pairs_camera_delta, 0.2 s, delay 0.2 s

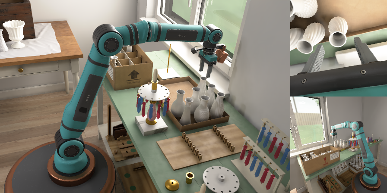R 330 -134 1641, -6 83 55, -36 -53 77, 64. Base. Camera 962, 6 -83 -55

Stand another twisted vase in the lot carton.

position x=-2 y=+35 z=+22 rotation rx=-0.1 ry=+0.0 rz=+0.0
